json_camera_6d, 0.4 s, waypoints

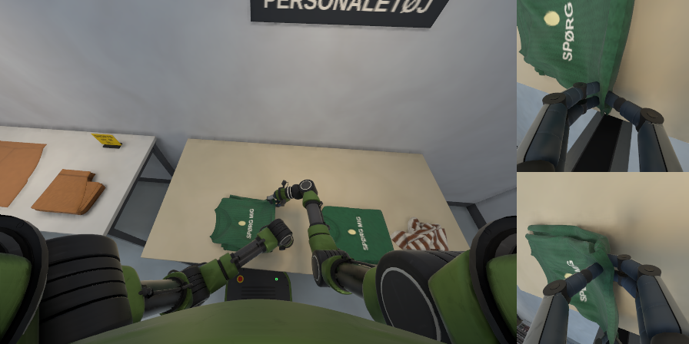R 78 168 982, -37 47 80, 92 27 27, 0, tips 0 -8 142, 12 9 145, -12 9 145. L 60 347 874, -38 47 80, 92 27 28, 2, tips 0 8 141, 12 -11 145, -12 -11 145. Base. Head 0 57. Camera 1809, 0 -54 -84
{"right": {"position": [0.078, 0.168, 0.982], "rotation": [0.085, -0.842, 0.532, 0.925, 0.266, 0.272], "gripper": 0.000, "thumb": [0.000, -0.008, 0.142], "index": [0.012, 0.009, 0.145], "middle": [-0.012, 0.009, 0.145]}, "left": {"position": [0.060, 0.347, 0.874], "rotation": [0.087, -0.843, 0.531, 0.923, 0.269, 0.276], "gripper": 0.002, "thumb": [0.000, 0.008, 0.141], "index": [0.012, -0.011, 0.145], "middle": [-0.012, -0.011, 0.145]}, "base": [0.000, 0.000, 0.000], "head": [0.002, 1.002]}

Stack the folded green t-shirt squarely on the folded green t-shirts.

{"right": {"position": [0.079, 0.168, 0.981], "rotation": [0.086, -0.843, 0.532, 0.929, 0.260, 0.263], "gripper": 0.000, "thumb": [0.000, 0.014, 0.129], "index": [0.012, -0.009, 0.136], "middle": [-0.012, -0.009, 0.136]}, "left": {"position": [0.061, 0.348, 0.873], "rotation": [0.087, -0.843, 0.530, 0.922, 0.270, 0.277], "gripper": 0.000, "thumb": [0.000, -0.011, 0.130], "index": [0.012, 0.008, 0.135], "middle": [-0.012, 0.008, 0.136]}, "base": [-0.011, -0.110, 0.000], "head": [-0.001, 1.003]}
